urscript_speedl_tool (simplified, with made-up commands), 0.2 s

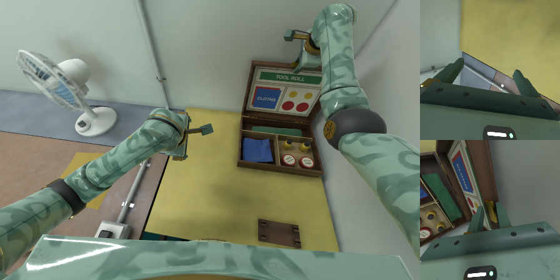R 329 346 590, 8 85 52, 13 -53 84, 28. L -80 443 325, 8 85 53, -9 53 -84, 110. Base. Head 3 54. Camera 1439, 0 81 58, 100 0 0

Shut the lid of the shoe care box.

right: speedl(in_tool([0.001, -0.016, -0.017, -0.03, 0.02, -0.03]), a=5)
right: rq_move(191)
left: speedl(in_tool([0.000, 0.000, 0.000, 0.00, 0.00, 0.00]), a=5)
left: rq_move(0)
set_base([0.000, 0.000, 0.00])
set_head([0.00, 0.00])
